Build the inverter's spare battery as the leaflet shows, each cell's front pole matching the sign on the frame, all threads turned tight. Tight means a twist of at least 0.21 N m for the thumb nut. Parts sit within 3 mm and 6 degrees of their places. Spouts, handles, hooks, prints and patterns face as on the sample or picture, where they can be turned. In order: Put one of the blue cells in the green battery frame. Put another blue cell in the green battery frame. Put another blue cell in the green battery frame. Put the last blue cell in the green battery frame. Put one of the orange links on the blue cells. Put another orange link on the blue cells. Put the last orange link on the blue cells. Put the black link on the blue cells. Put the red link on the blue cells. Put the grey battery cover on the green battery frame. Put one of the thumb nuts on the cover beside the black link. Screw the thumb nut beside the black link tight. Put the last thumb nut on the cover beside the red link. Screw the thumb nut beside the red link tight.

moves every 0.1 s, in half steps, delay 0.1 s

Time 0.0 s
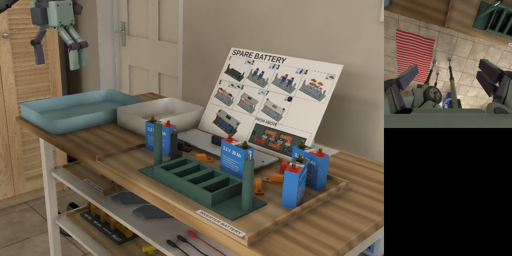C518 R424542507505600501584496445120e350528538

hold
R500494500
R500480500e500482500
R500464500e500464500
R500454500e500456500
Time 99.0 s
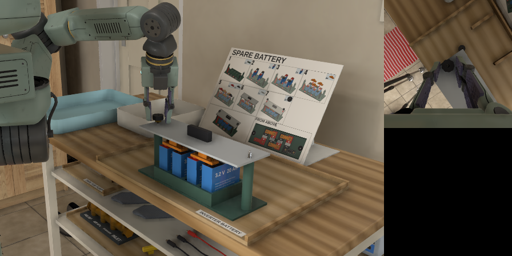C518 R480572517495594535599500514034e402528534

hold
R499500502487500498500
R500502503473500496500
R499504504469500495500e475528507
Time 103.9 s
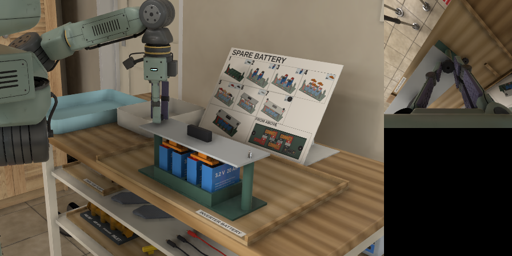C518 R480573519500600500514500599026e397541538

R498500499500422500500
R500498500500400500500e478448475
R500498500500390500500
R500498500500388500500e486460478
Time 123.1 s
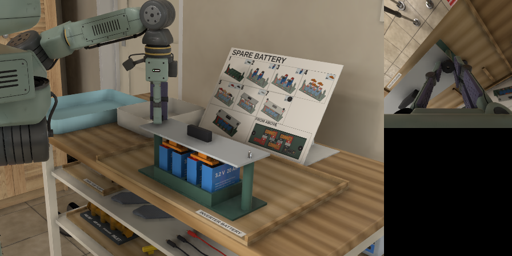C518 R480574519500600500496500600028e396540537

R500498500500398500500
R500500500500392500500
R500500500500390500500e490470483
R500500500500388500500e496492495
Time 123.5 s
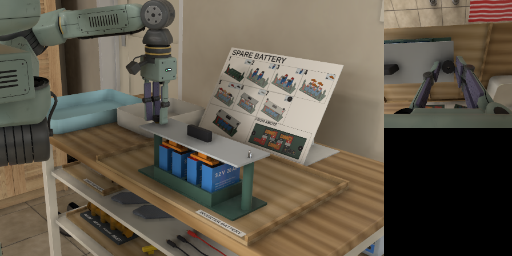C518 R480574519499600500428500569034e393529532

R500500500500390500500e497502500
R500500500500388500500e497502500
R500500500500390500500e500500500
R500500500500388500500e498498499
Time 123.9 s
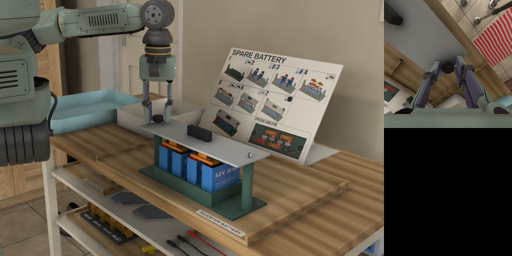C518 R480574519500600500400500494034e392528531

R500500500500388500500e498498499
R500500500500392500500e500506503
R500500500500388500500e501510506
R502500501500388500500e498498499
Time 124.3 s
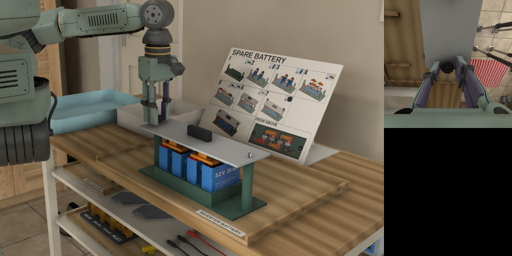C518 R480574519500600499438500422034e392528531

R500500500502390501500e500494497
R500500500502388501500e502502501
R500500500500392500500e499504502
R500500500500388500500e498498499
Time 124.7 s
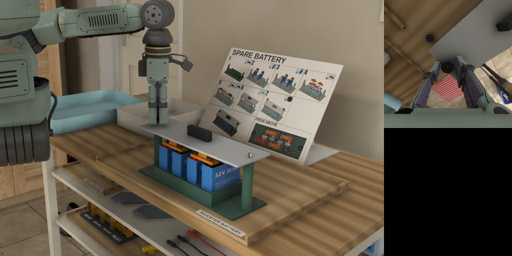C518 R480574519500600500516500401034e392528531

R500500500500388500500e498498499
R500500500500392500500e498498499
R500500500500388500500e500500500
R500500500500386500500e502506504
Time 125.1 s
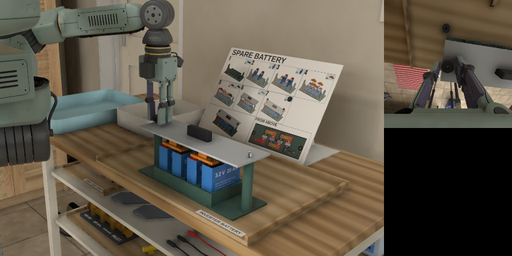C518 R480574519500600500583500445034e392528531

R500500500500388500500e498498499
R500500500500392500500e498494496
R500500500500396500480e500504503
R500500500500422500500e502506504
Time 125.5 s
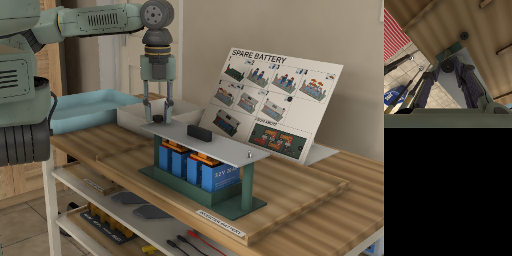C518 R480574519500600500594500533034e392528531

R500500500500452500500
R500500500500478500500
hold
hold
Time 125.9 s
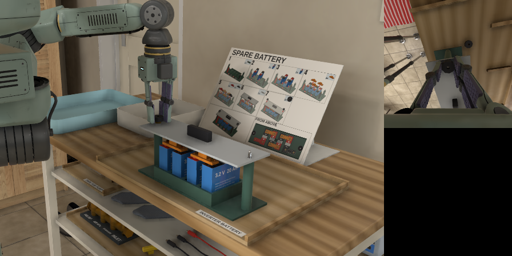C518 R480574519500600500584500554026e392527531

hold
hold
R500500500500546500500
R500500500500592500500
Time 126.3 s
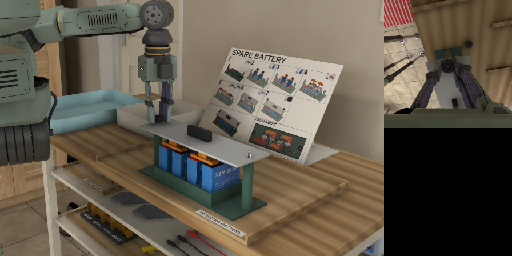C518 R480574519500600500587500550026e392527531

R500500500500608500500
R500500500500610500500e513534516
R500500500500612500500e509518509
R501500498500612500500e505506503
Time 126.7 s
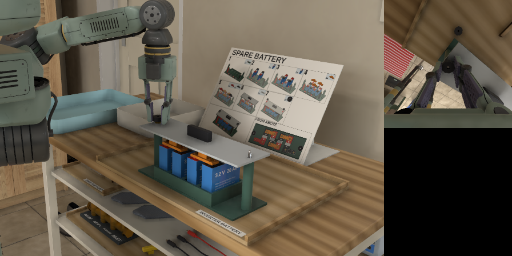C518 R480574519500600500593500462026e395537536

R501500498500612500500e500494497
R501500498500608500500e500498500
R501500498500608500500e502502501
R501500498500610500500e497494498
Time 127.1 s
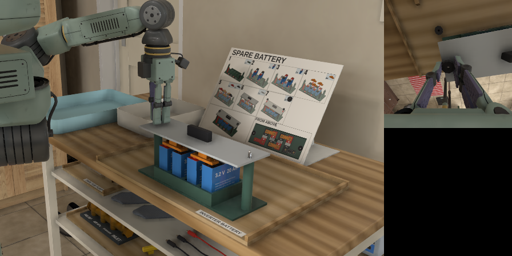C518 R480574519500600500545500411026e395537536

R501500498500614500500e500498500
R501500498500612500500e502502501
R501500498500610500500e502502501
R501500498500612500500e500500500
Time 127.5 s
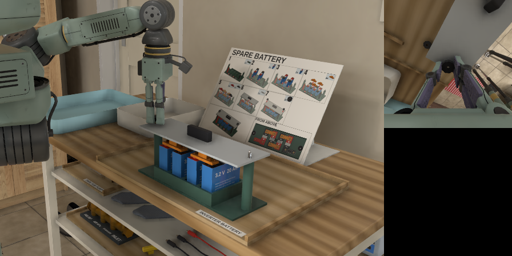C518 R480574519500600500463500407026e395537536

R501500498500610500500e500498500
R501500498500612500500e498496499
R500500497500610500500e498498499
R500500497500612500500e498500499
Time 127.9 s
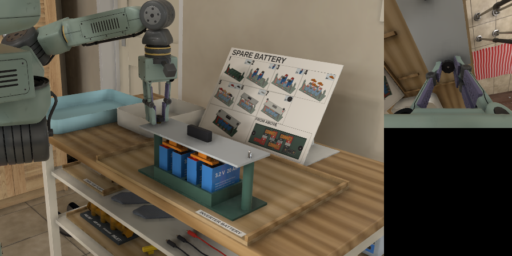C518 R480574519500600500406500465026e395537536

R500500497500610500500e501498498
R500500497500610500500e503506502
R500500497500612500500e502502501
R500500497499610502500e500492497
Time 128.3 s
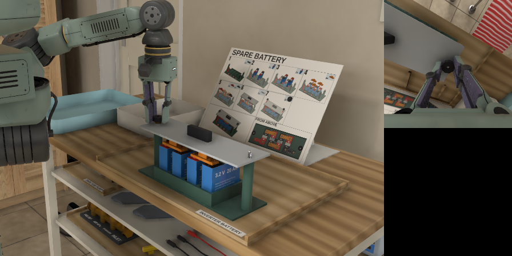C518 R480574519500600500411500546026e395537536

R500500497499610502500e502502501
R498500499500604500500e504512505
R498500499500566500500
R500498500500526500500e502502501
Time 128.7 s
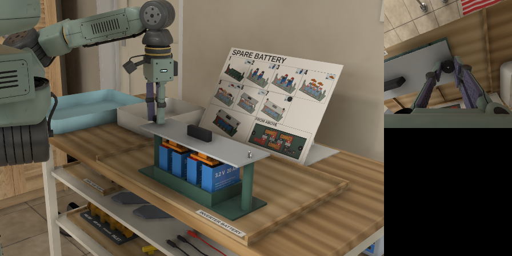C518 R480574519500600500466500594026e395538536

R500498500
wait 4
R500496500
hold
hold
R500496500500544500500
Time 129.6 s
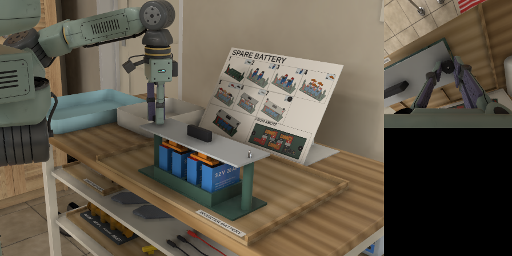C518 R480574519500600500471500596026e395538536

R500496500498578499500
R500496500498560499500
R501496498500524500500
R500496500500506500500
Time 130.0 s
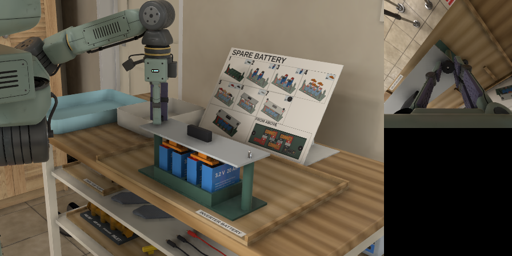C518 R480574519500600500507500600026e398544539

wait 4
R501494498
hold
hold
R500494500500502500510
hold
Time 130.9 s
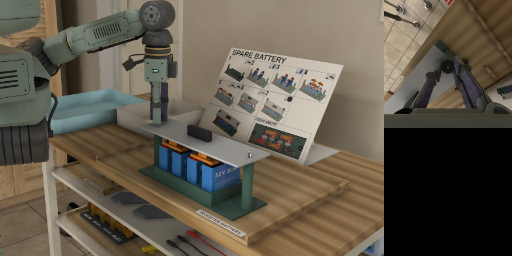C518 R480574519500600500508500600026e398544539

hold
hold
hold
hold
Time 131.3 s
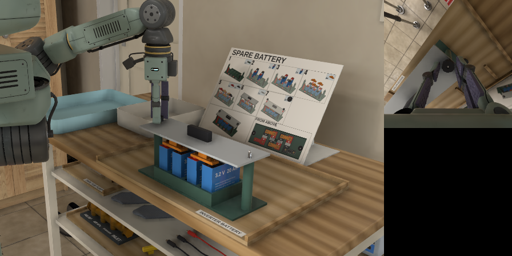C518 R480573519500600500509500600036e398544539

hold
hold
R500502500
R500504500e497494498
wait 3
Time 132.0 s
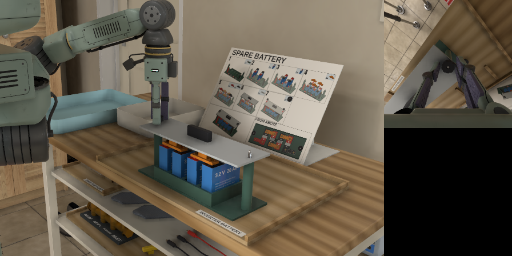C518 R480574519500600500509500600036e398543539

R500470500500498500500
R502444501500496500500
R507446507500488503500
R511466515500478507504
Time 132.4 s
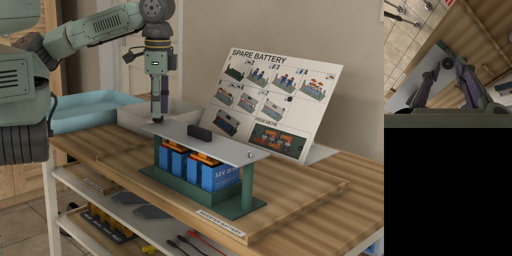C518 R480568519500600500508500600036e399540538

R514486522500470510500
R517498524500466510500
R518506527499464509500
R518512527498464510500
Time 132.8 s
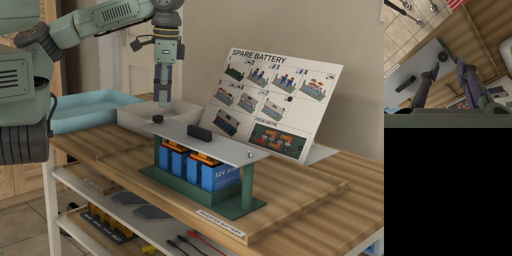C518 R483563523494600499487500599040e403534537

R517516524498464510500e522484496
R517518524498464510500e519486497
R519518525497464508500
R519520525497464508500
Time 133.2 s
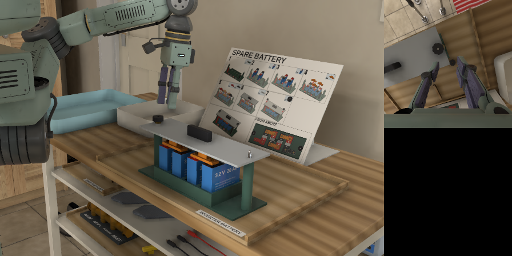C518 R487567529487599494461500592040e408531536

R517520524497466508500
R515524520495470507500
R513546516497476505500
R510570514498482503500
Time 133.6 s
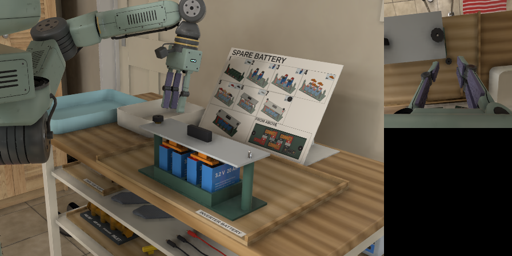C518 R491571534483598487439500579040e413532537

R506586509499488502500
R502592504499492502500e494538513
R502578501
R500554500
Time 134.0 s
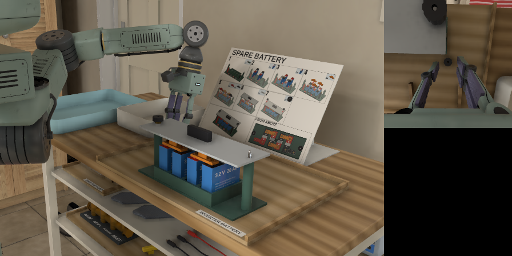C518 R492589536482597483431500572040e414539540

R500526500
R500510500
hold
hold
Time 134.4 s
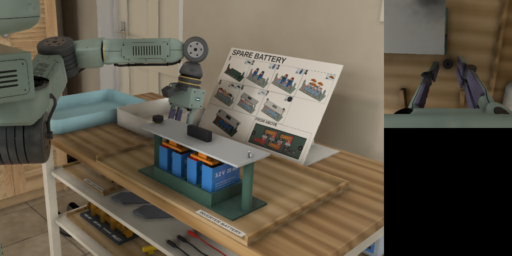C518 R492596536482597483430500572040e413543541

hold
R500518500
R502536501500500497494
R502536501
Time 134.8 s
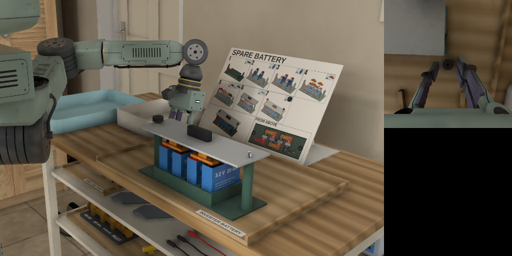C518 R492599536482597483430500572040e413544541

R500524500500500500500
R500512500
R500506500
hold
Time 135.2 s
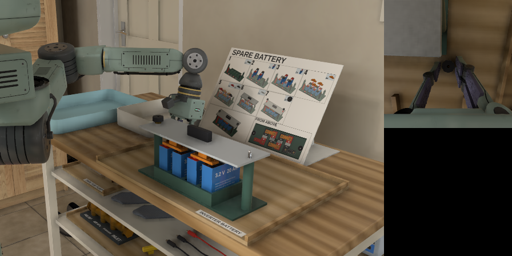C518 R493604536483597483430500572034e413547542

R500500500500500500481
hold
hold
hold
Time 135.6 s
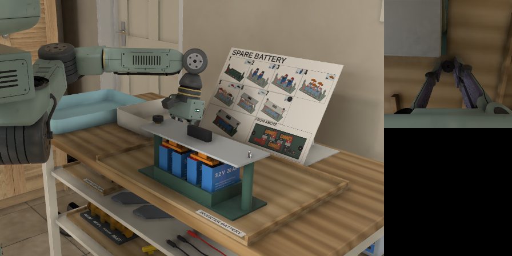C518 R493604536483597483430500572027e413547542

hold
hold
hold
hold
